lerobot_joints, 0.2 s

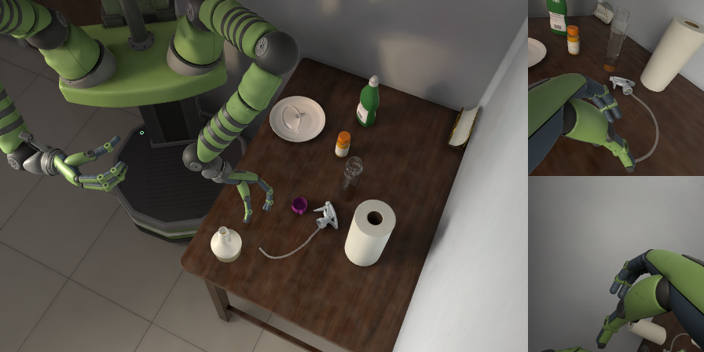R joints -12 30 -13 121 -70 -73 117, 571 -3 505, -20 97 15, 98 20 0, 60, tips 15 3 145, 23 79 144, 6 79 144. L joints 19 55 26 122 73 -83 45, 585 302 131, 64 19 -74, 46 -87 17, 58, tips 15 -4 146, 23 -78 144, 6 -77 144. Torso joints 552. Camera 1227 278 1487, -49 4 -87, 13 99 -3
{"right_j1.pos": -11.5, "right_j2.pos": 30.0, "right_j3.pos": -13.1, "right_j4.pos": 121.2, "right_j5.pos": -69.6, "right_j6.pos": -73.1, "right_j7.pos": 116.7, "right_grip.pos": 51, "right_thumb_x.pos": 15.4, "right_thumb_y.pos": 3.2, "right_thumb_z.pos": 145.4, "right_index_x.pos": 23.1, "right_index_y.pos": 78.6, "right_index_z.pos": 143.7, "right_middle_x.pos": 6.0, "right_middle_y.pos": 78.5, "right_middle_z.pos": 143.8, "left_j1.pos": 18.9, "left_j2.pos": 55.4, "left_j3.pos": 25.7, "left_j4.pos": 121.8, "left_j5.pos": 73.5, "left_j6.pos": -83.4, "left_j7.pos": 45.2, "left_grip.pos": 50, "left_thumb_x.pos": 15.2, "left_thumb_y.pos": -4.2, "left_thumb_z.pos": 145.5, "left_index_x.pos": 22.5, "left_index_y.pos": -77.9, "left_index_z.pos": 143.6, "left_middle_x.pos": 5.8, "left_middle_y.pos": -77.4, "left_middle_z.pos": 143.8, "t1.pos": 551.9}

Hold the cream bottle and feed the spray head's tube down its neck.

{"right_j1.pos": -11.5, "right_j2.pos": 30.3, "right_j3.pos": -13.1, "right_j4.pos": 121.1, "right_j5.pos": -69.4, "right_j6.pos": -73.2, "right_j7.pos": 116.5, "right_grip.pos": 51, "right_thumb_x.pos": 15.2, "right_thumb_y.pos": 3.1, "right_thumb_z.pos": 145.3, "right_index_x.pos": 23.0, "right_index_y.pos": 78.7, "right_index_z.pos": 144.4, "right_middle_x.pos": 6.0, "right_middle_y.pos": 78.1, "right_middle_z.pos": 144.3, "left_j1.pos": 22.9, "left_j2.pos": 54.3, "left_j3.pos": 27.9, "left_j4.pos": 117.8, "left_j5.pos": 80.8, "left_j6.pos": -79.8, "left_j7.pos": 45.2, "left_grip.pos": 50, "left_thumb_x.pos": 15.1, "left_thumb_y.pos": -4.3, "left_thumb_z.pos": 145.0, "left_index_x.pos": 22.4, "left_index_y.pos": -78.3, "left_index_z.pos": 143.7, "left_middle_x.pos": 5.8, "left_middle_y.pos": -77.5, "left_middle_z.pos": 143.7, "t1.pos": 551.9}
